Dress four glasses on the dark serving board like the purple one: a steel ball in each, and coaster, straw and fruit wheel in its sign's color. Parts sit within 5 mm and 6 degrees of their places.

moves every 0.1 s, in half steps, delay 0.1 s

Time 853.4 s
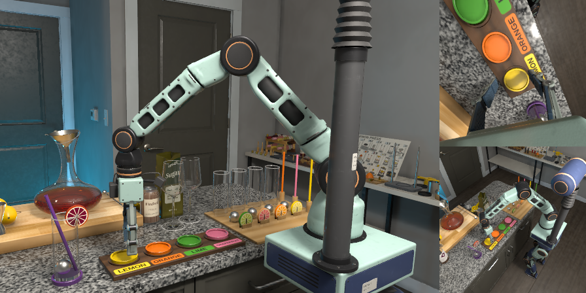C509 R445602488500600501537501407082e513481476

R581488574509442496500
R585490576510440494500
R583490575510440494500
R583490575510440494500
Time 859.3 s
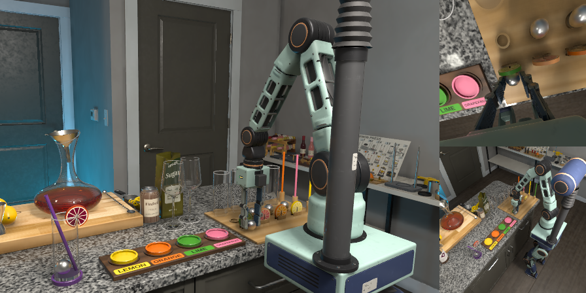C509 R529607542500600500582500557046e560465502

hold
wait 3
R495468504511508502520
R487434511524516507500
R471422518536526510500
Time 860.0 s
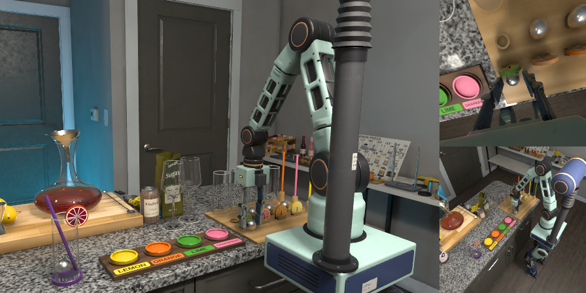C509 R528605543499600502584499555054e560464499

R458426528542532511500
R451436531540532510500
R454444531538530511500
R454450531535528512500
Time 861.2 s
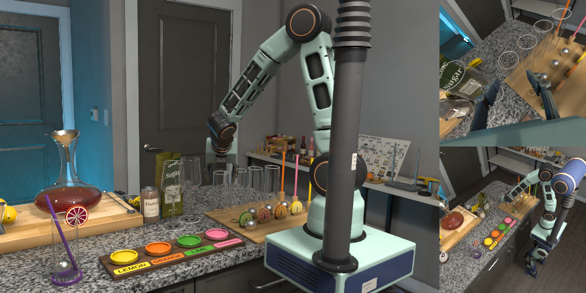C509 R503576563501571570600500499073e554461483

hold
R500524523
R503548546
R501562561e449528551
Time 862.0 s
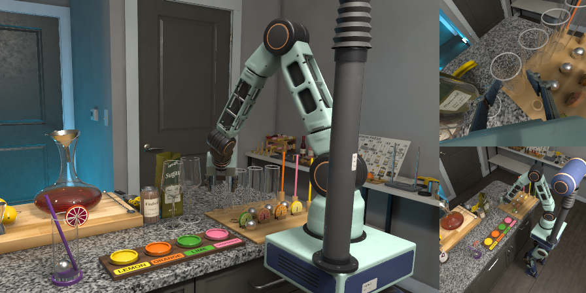C509 R504590576501571570600500499073e542468495

hold
hold
hold
hold
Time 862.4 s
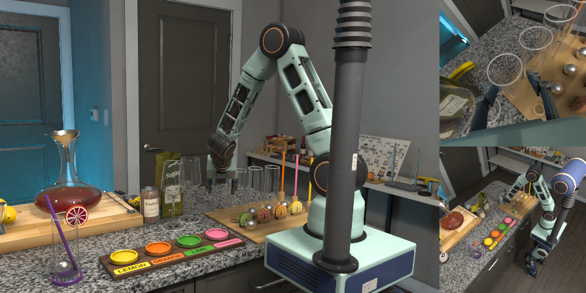C509 R504592578501571571600500499073e540469497

hold
R500500500500500500460
R500500500500500500460
R500500500500500500460
R500500500500500500460
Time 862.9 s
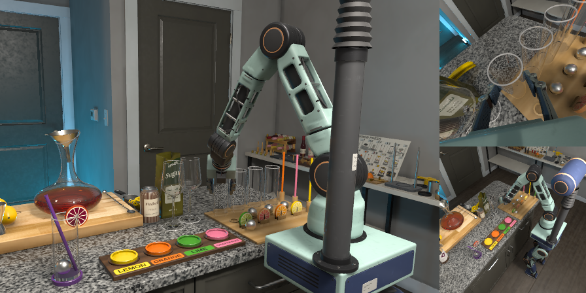C509 R504592578501571571600500499057e540469497

R501500498500500500490
R501500498500500500490
R500500500500500500490
hold
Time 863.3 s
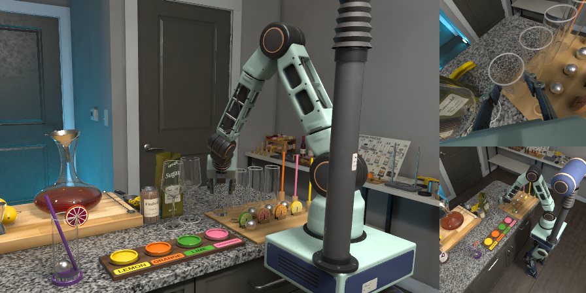C509 R504592578500571571600500499057e540469497

hold
hold
hold
R502472489498498499500
R504446477492498498500
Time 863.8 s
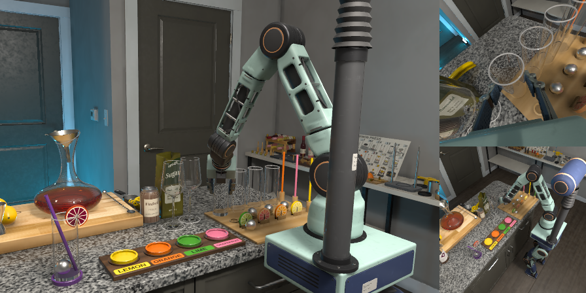C509 R504592578501571570600500499057e540469497

R511440467482496494500
R512450465470492491500
R511454467464490490500
R518462455461488488500
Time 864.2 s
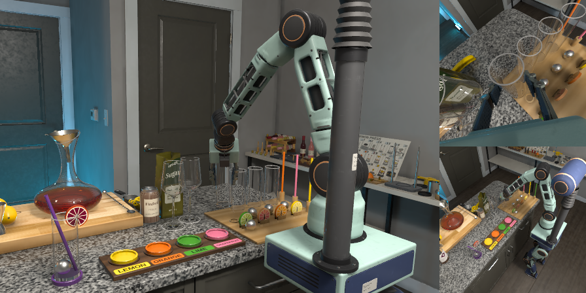C509 R506580571502581558600495504057e551463489

R529472440456486488500
R538484432450484486500
R547502425444484485500
R550520425442484484500
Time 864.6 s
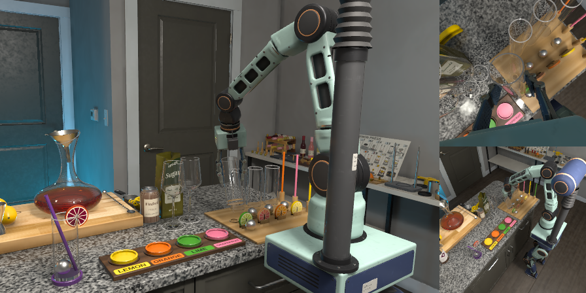C509 R513575559506596528598488517057e560460485

R554532425440482483500
R556536426440482483500e493518566
R557540427440482483500
R559542428439482482500
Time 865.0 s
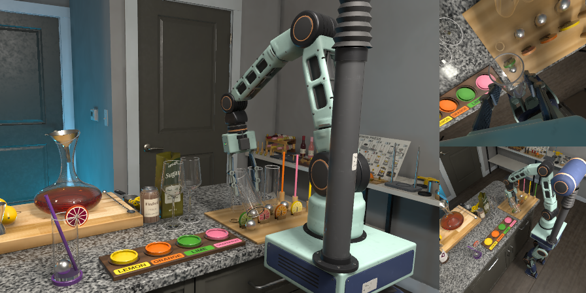C509 R525581543518598487593487535057e560462494

R555542431440484483500
R553546434441484481500
R548556443441482481500
R537564457450484486500
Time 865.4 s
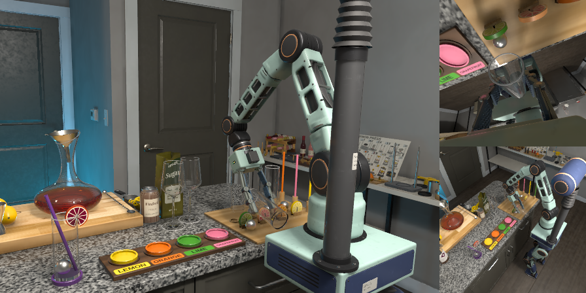C509 R537591528535580450586494551057e555471513

R518566481472492493500
R507554492489496496500
R500526500
hold
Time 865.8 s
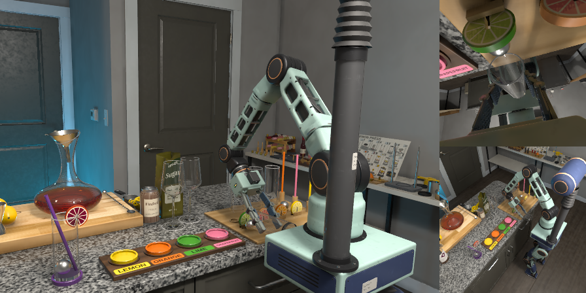C509 R541604524543566438582500557057e549486529

hold
hold
R493512512
R487524522
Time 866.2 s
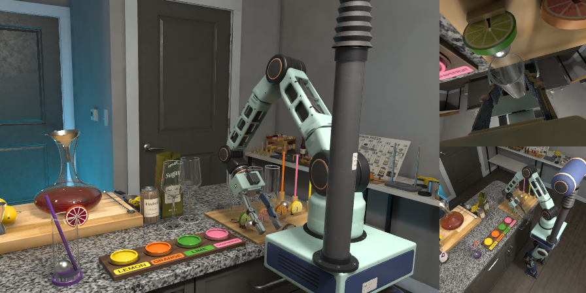C509 R541604524542567439582500557057e549486529

R486520524
R486506520
R487498518
R487498518
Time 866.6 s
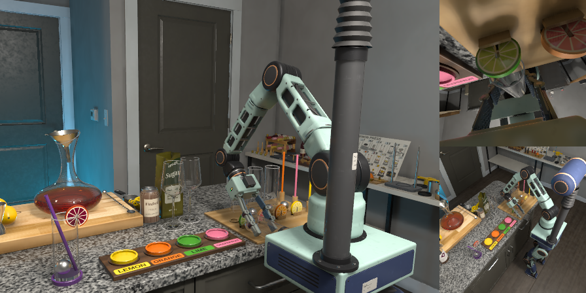C509 R537607529543567439582500557057e547491533

R486500520
R487498518
R494498510
hold
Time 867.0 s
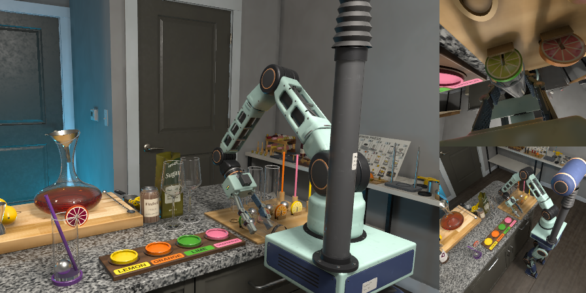C509 R535607533543567439582500557057e545494534

hold
R499498502
hold
R501498498506500506500
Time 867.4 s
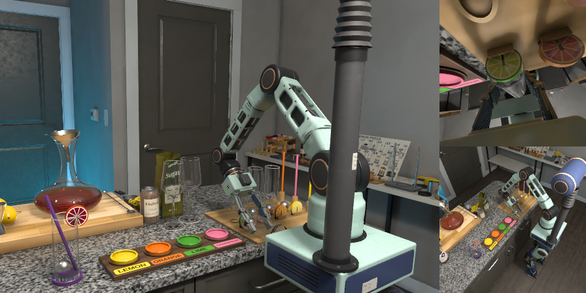C509 R535607533542567439582500557057e545494534

R503498495513500510500
R503494495512500507500
R501490498509500505500
R500490500505500503500
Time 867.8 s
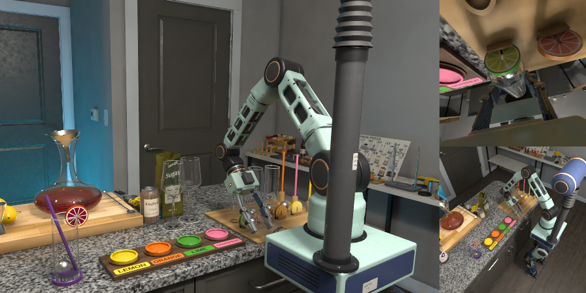C509 R535607532539573444582500557057e548489531

R502490497
R502490497502502501500
R502486497
R505482496502500501500
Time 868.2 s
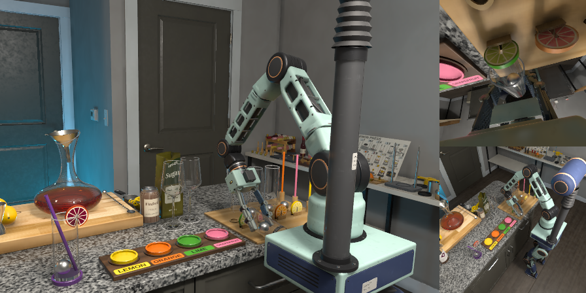C509 R535605532537576446583500556057e549485528

R503480495504498505500
R497476489507498516500
R491470483507498527500
R484462476510496538500
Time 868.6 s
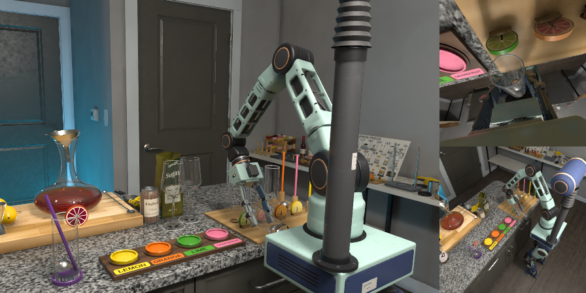C509 R535600530530581450582505557057e553479523

R479458473513492545500
R471460471512490549500
R466462471511488551500
R460466474511486548500
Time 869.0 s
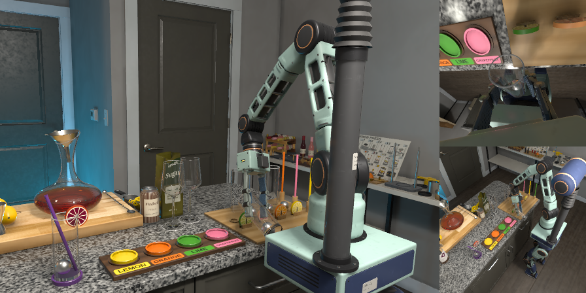C509 R530592524503591459573526564057e564466506

R454470475512482549500
R450474475513480548500
R446478477513480548500
R441482479513480545500
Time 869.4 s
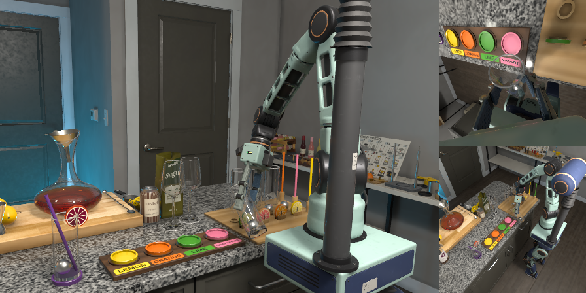C509 R520586518474591467551542575057e570460490

R437486481511480544500
R432488481512478542500
R431492482513476540500
R425492481514476539500
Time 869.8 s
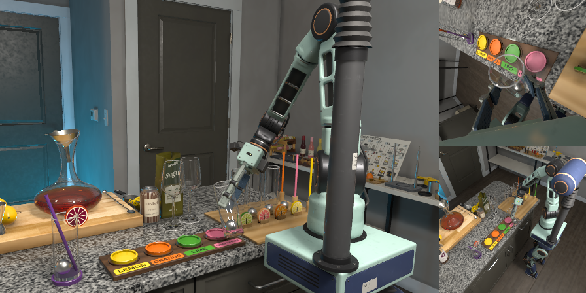C509 R507584514451582470523546586057e571459486

R425494481515476537500e512514547
R420494478515476537500
R421494476514476534500
R417494471517476531500
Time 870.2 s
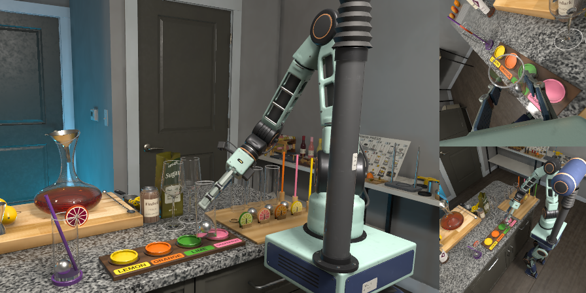C509 R490583509436570468496538592057e572462495

R416494469519478527500
R414496465518478525500
R411496461517478522500
R409496457516482516500
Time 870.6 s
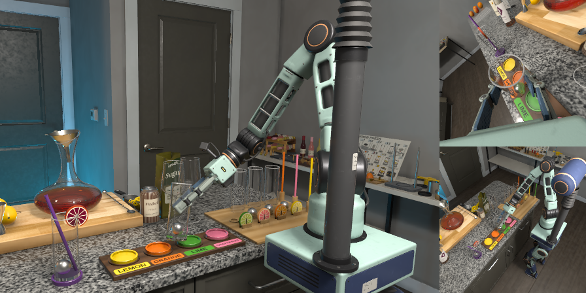C509 R473583502429561466474522594057e571467508

R406496451516484512500
R405496445514488508500
R406498444513488505500
R418502451513490501500
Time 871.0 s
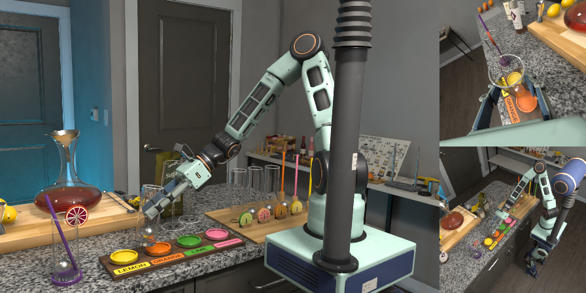C509 R454583492428560465463509592057e563473517

R436506462512492500500
R465502477507496500500
R486498492
hold
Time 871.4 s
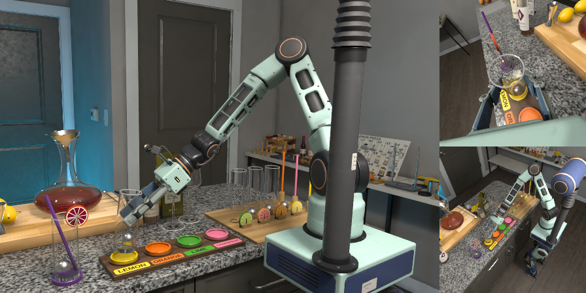C509 R443584485430564467459502591057e552476519

R498498499
R498500499
R498508496
R499514495
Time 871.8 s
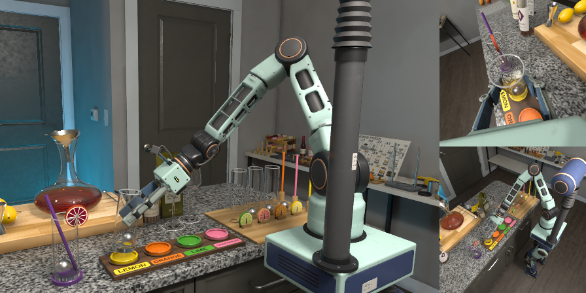C509 R443584485430563467459502591057e552476519

R498518496
R499518497
R497512498504500498500
R496506495506498494500
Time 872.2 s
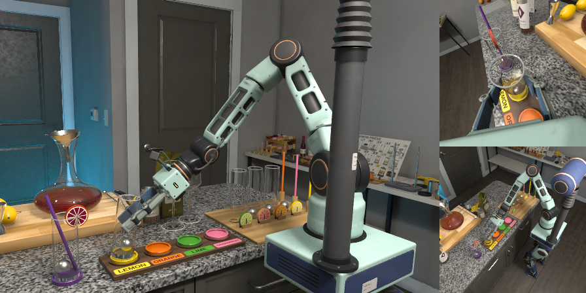C509 R442588484430563467458502591057e549477519

R496504495505500491500e492498493
R496506495505500491500e490496489
R496508495505500491500e490498489
R495508497502500492500e489498491
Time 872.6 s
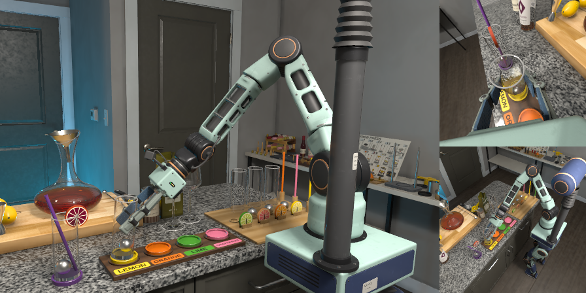C509 R441588483434569470458499591057e547477517

R495510497501500494500e487498487
Re486496485
R497510498502500497500
hold
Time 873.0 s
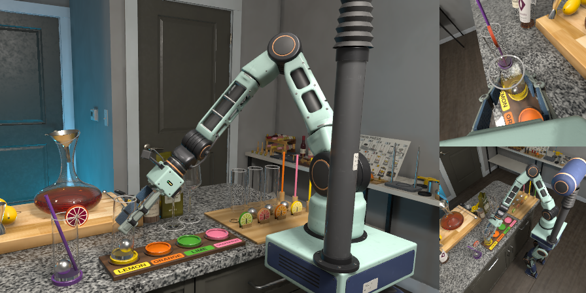C509 R441588483436571471458499591057e545475513

hold
hold
R500502500498500499500
R503494502496500502500
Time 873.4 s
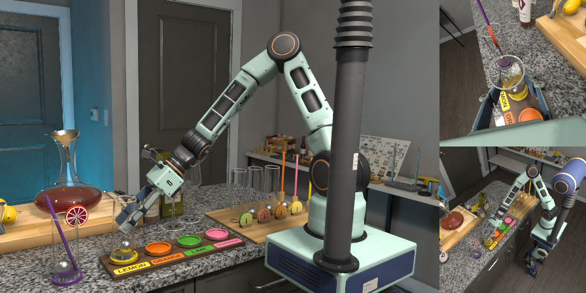C509 R441588483436571471458499591057e545474512

R508490502493500508500
R510486506493500512500
R509488508494500510500e512500507
R506492506495500509500e502494492
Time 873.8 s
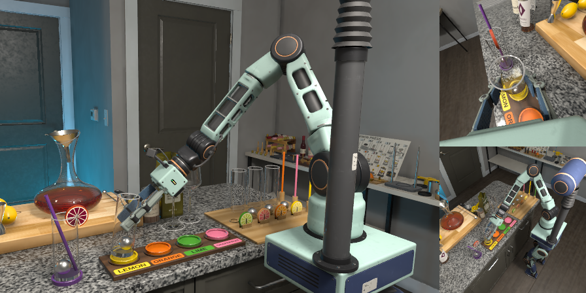C509 R442586484432566468458501591057e548475515

hold
hold
hold
hold
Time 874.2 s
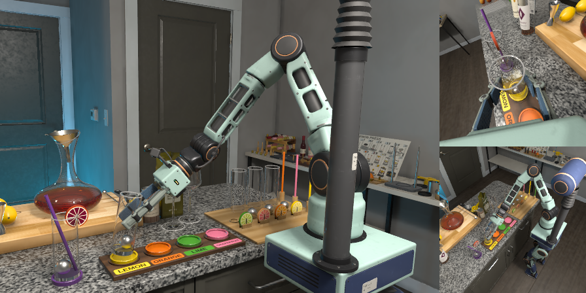C509 R443586484430564467458502591057e549475514

R503504499502500497500
R503508499503502495500
R500510500
R500510500499500497500
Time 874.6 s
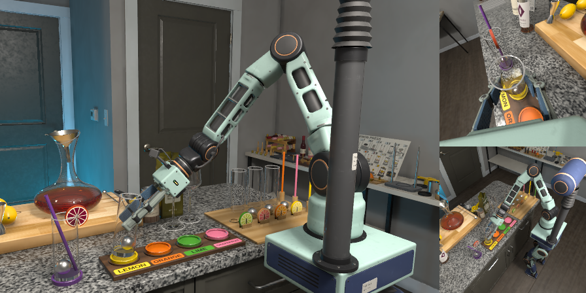C509 R443587484432566468459501591057e548474514

R498508499500500496500
R498506496504500493500
R496504491505500491500
R494504494505500491500
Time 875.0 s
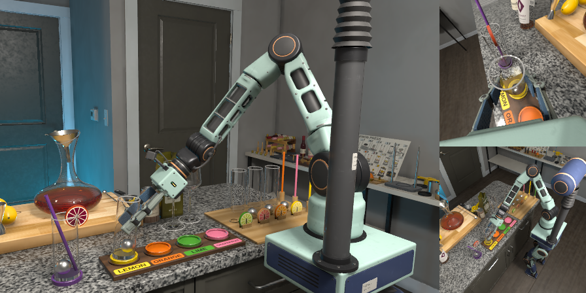C509 R442589484434569469459501591057e547475514

R494504499504500493500
R496504500503500495500
R498504499504500498500
R498504499504500498500
